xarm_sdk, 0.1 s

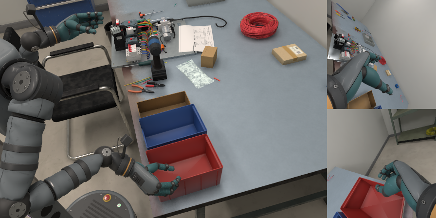R 170 -464 170, 74 -43 -52, -57 -81 -14, 23, tips 15 26 124, 22 63 125, 4 64 125, -13 63 121, -27 64 110. L 421 -33 468, 51 -85 -12, -86 -51 3, 96, tips 15 12 123, 21 -106 124, 4 -106 125, -13 -107 122, -28 -104 102. Camera -152 -715 906, 54 42 -73, 52 -85 -11
right.set_servo_cartesian([170.3, -464.0, 169.6, -165.3, -57.6, -47.7])
right.set_gripper_position(204)
right.move_thumb(15.2, 25.5, 123.7)
right.move_index(21.6, 63.3, 124.9)
right.move_middle(3.7, 63.8, 124.6)
right.move_ring(-12.5, 63.1, 121.3)
right.move_little(-27.4, 63.6, 109.8)
left.set_servo_cartesian([420.6, -33.1, 468.2, 166.9, -83.0, -46.2])
left.set_gripper_position(850)
left.move_thumb(15.0, 12.0, 123.1)
left.move_index(21.1, -105.6, 124.2)
left.move_middle(4.0, -106.2, 125.3)
left.move_ring(-12.6, -106.9, 121.5)
left.move_little(-28.1, -104.4, 102.2)

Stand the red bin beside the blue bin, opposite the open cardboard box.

right.set_servo_cartesian([163.0, -442.7, 204.5, -179.9, -59.5, -38.2])
right.set_gripper_position(473)
right.move_thumb(15.2, 9.1, 124.3)
right.move_index(21.6, 81.8, 125.4)
right.move_middle(3.7, 81.1, 125.3)
right.move_ring(-12.5, 78.7, 121.8)
right.move_little(-28.4, 83.7, 109.8)
left.set_servo_cartesian([421.0, -32.2, 468.1, 166.8, -83.1, -46.1])
